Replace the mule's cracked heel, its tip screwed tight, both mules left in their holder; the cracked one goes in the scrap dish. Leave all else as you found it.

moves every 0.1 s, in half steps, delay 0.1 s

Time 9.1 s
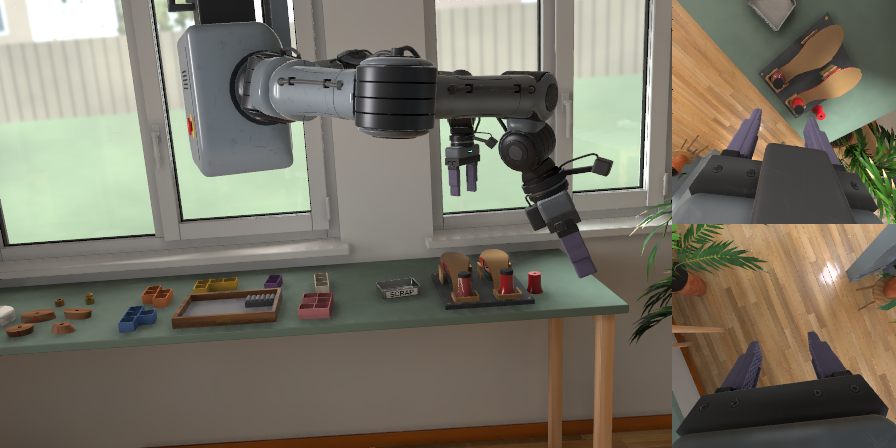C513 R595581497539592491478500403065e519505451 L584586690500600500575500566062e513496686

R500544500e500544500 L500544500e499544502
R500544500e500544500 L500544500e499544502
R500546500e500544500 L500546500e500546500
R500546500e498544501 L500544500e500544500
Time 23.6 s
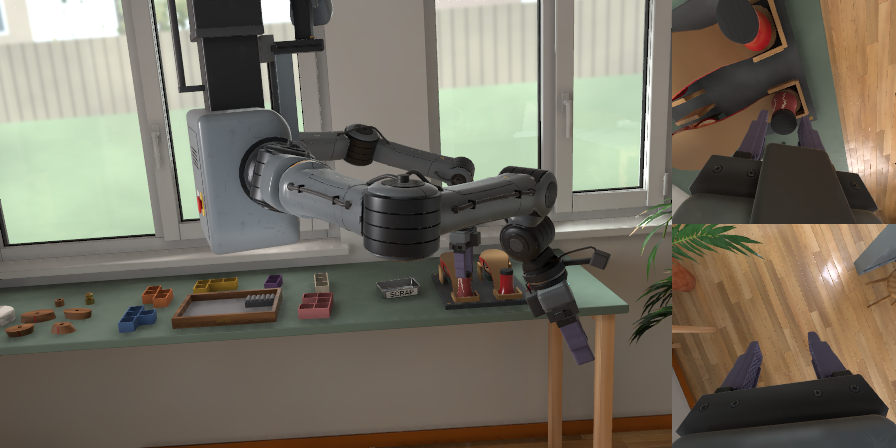C513 R595617498539592491478500403065e519544451 L582643685500600500438500422045e513544686

L500500500500612500500e501488498
L500500500502612499500e501500502
L500500500502612499500e499504502
L500500500500610500500e498500501
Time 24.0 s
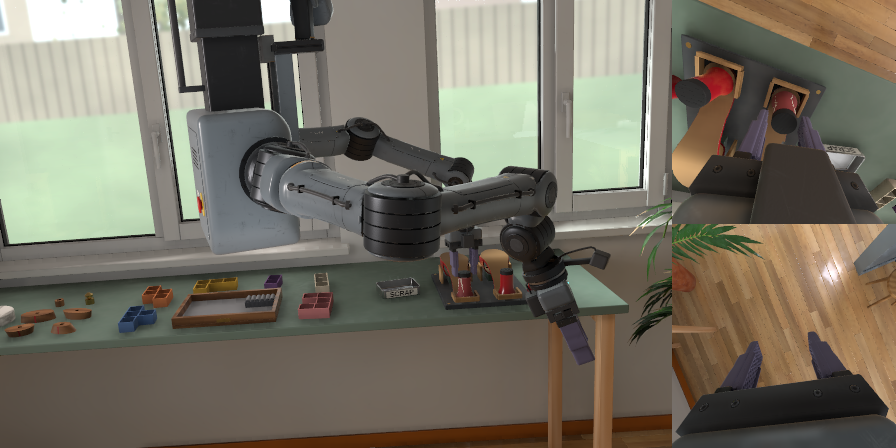C513 R595617498539592491478500403065e519544451 L582643685500600500400500496045e514541685

L500500500501612502500e503500497
Re499496498 L500500500500612500500e500500500
L500500500500612500500e501502502
L501500502500612500500e498500499
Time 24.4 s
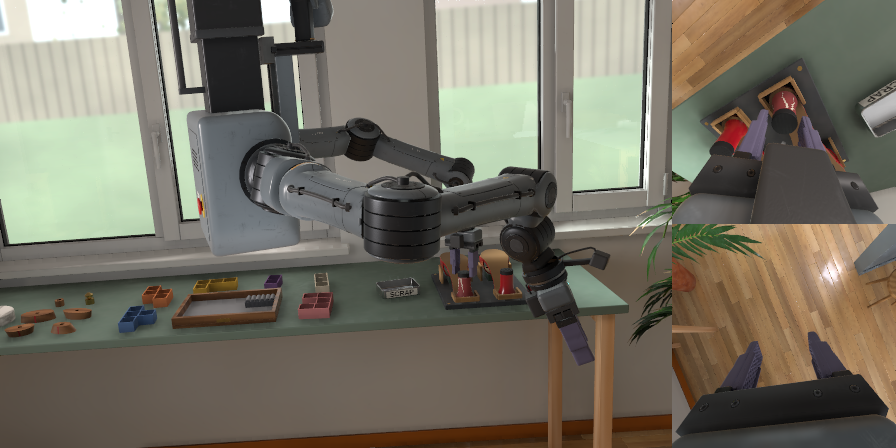C513 R595617498539592491478500403065e519544451 L582643685500600500432500574045e514541685

L499502498500612500500e501502502
L500498500500612500500e498500501
L500500500500612500500e500498500
L500500500500612500500e500498500
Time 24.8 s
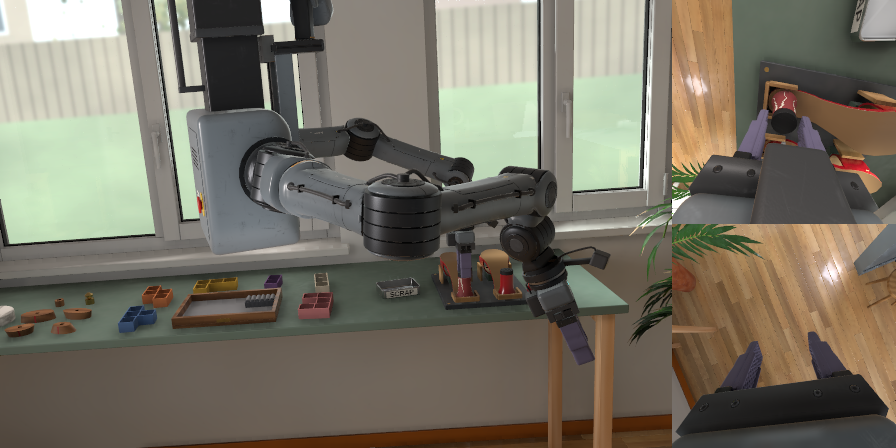C513 R595617498539592491478500403065e519544451 L582643685500600500523500597045e514541685

L500500500500608500500e500502500
L500500500500594500500
L500500500500574500475e500500500
L500500500500542500500
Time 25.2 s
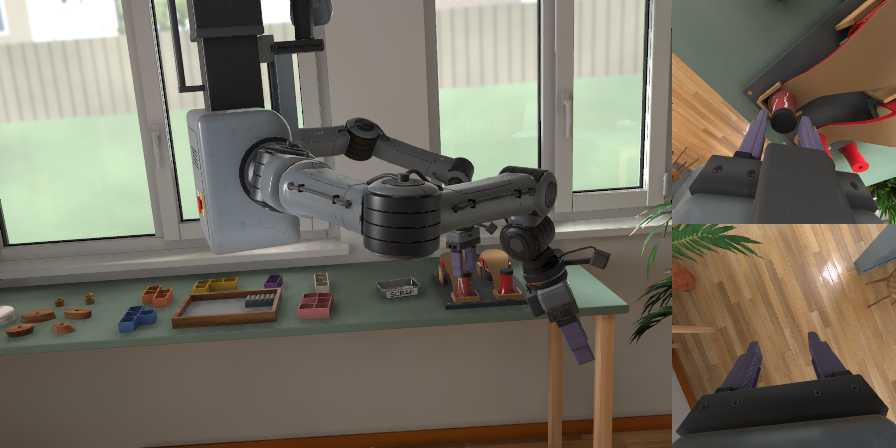C513 R595617498539592491478500403065e519543451 L582643685500600500580500560045e514541685

hold
L500500500500502500500
hold
hold
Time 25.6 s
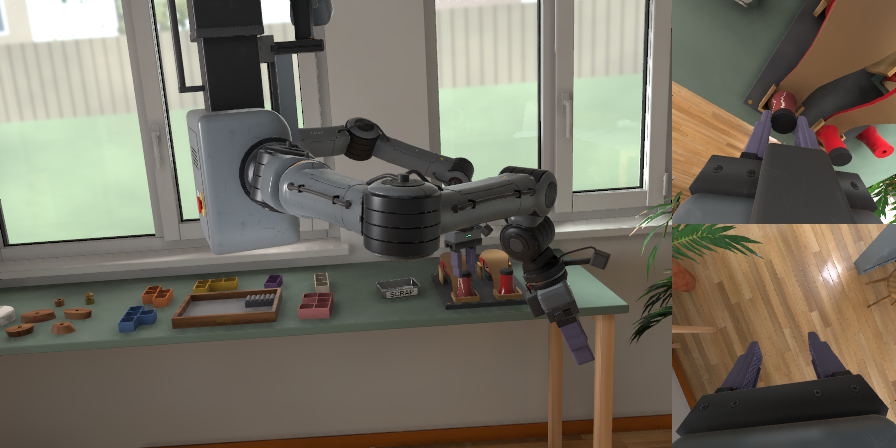C513 R595617498539592491478500403065e519543451 L582643685500600500590500543035e514541685

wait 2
L500500500500468500500
L500498500500434500500
L500498500500412500500
L500500500500396500500
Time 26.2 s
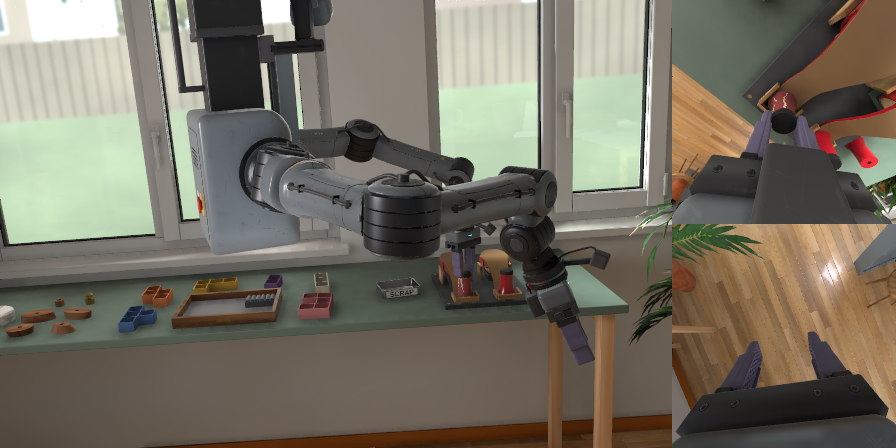C513 R595617498539592491478500403065e519543451 L582643685500600500571500571035e513544686

L500500500500390500500
L500500500500388500500
L500498500500388500500
L501498502500388500500e500510500
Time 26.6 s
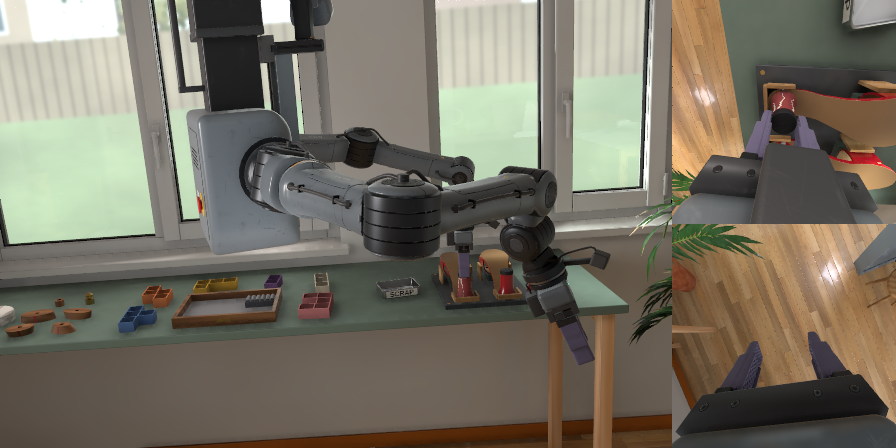C513 R595617498539592491478500403065e519543451 L582643685500600500493500600035e513549686

L501500502500390500500
L500500500500390500500e500500500
L500500500500388500500
L500498500500388500500e500496500
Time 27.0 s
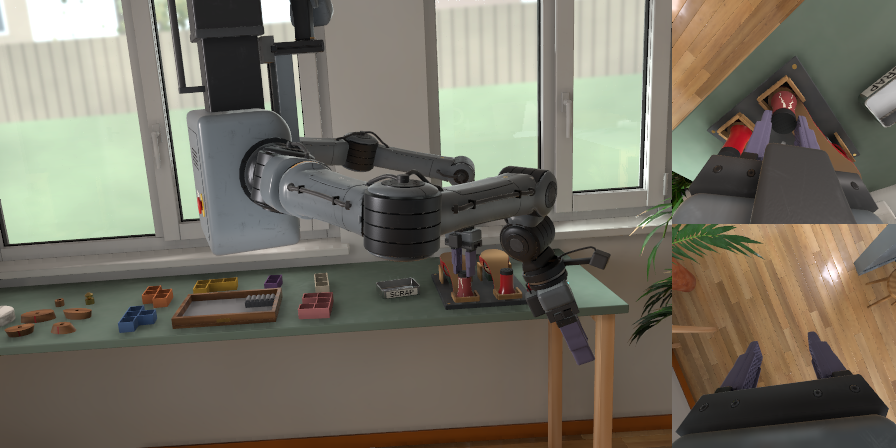C513 R595617498539592491478500403065e519544451 L582643685500600500427500568035e513549686

L500498500500388500500
L500498500500390500500e500498500
L500500500500388500500e502494499
L502498499500388500500
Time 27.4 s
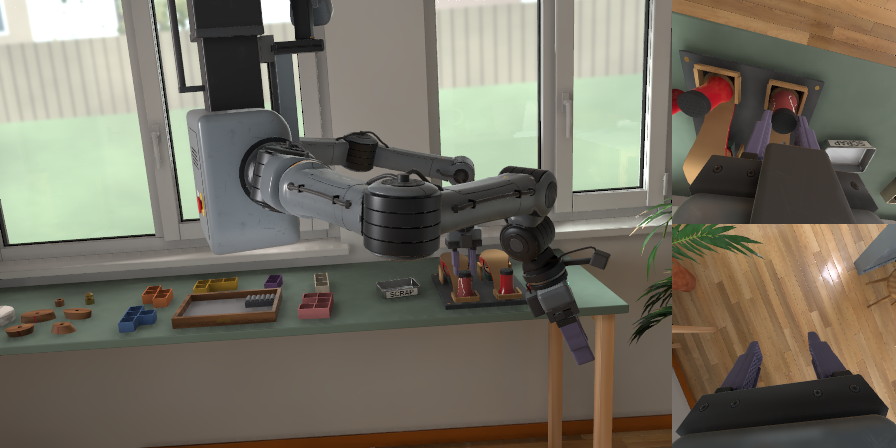C513 R595617498539592491478500403065e519543451 L582643685500600500401500488035e512550686

L500500500500388500500e500502500
L500500500500388500500e498494501
L498498501500390500500e501496502
L500498500500390500500
